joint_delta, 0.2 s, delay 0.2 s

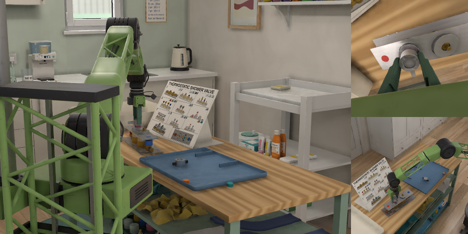R joints -18 64 57 0 59 66, 1066 327 100, 0 0 -100, -74 -67 0, 42. Torso joints 725. Base. Camera -1147 -697 628, 92 34 -20, 35 -94 0

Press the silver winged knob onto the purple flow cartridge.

R500499497500504500515 B500500500
